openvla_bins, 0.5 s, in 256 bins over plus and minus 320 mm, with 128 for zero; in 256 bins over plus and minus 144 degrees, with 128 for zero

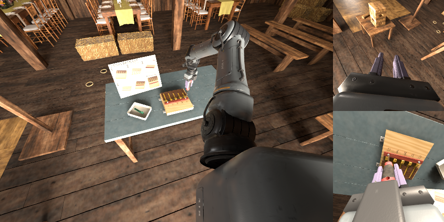R 176 -202 936, 0 61 79, -76 52 -40, 32. L -341 919 1, -71 9 70, 45 -72 54, 30. Head -81 53. Camera 821, 0 -60 -80

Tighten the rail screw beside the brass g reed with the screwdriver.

126 128 128 128 161 172 1 128 128 128 128 128 128 81 128 128
